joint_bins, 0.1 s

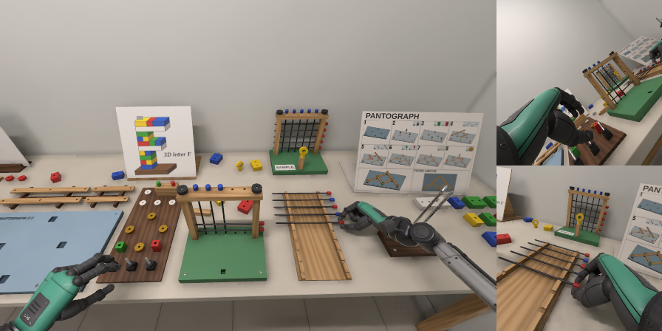R joints 7 46 -15 84 88 -29 -16, 524 -304 782, 19 50 -85, 97 1 23, 1, tips 15 35 124, 16 58 125, 6 44 69, -10 40 61, -21 39 54. L joints -37 2 36 120 112 -56 -93, 320 305 873, 67 -34 -66, -58 31 -75, 36, tips 19 -16 126, 21 -67 126, 4 -67 125, -9 -33 68, -20 -33 62. Torso joints 289. Base. Head 0 35. Camera 123 0 1355, 77 0 -64, 0 -100 0

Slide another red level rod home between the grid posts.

128 129 128 129 127 128 129 0 128 128 128 128 128 128 128 128 127 128 129 127 128 129 127 128 128 128 128 128 128 128 95 128 128 128 128 128 128 128 128 128 128 128 128 128 128 128 128 128 128 128 128 128
